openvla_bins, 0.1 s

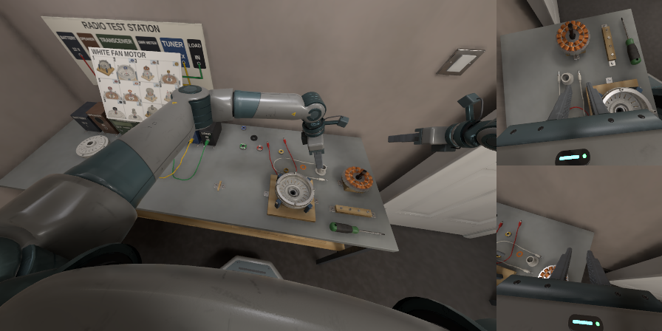R 553 -98 609, -2 -10 99, 100 -2 2, 37. L 288 -17 672, 40 60 70, -19 80 -57, 37. Base. Camera 666, 0 -59 -81

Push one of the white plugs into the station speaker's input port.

128 128 128 128 128 128 74 129 132 134 127 130 129 74 128 128 128
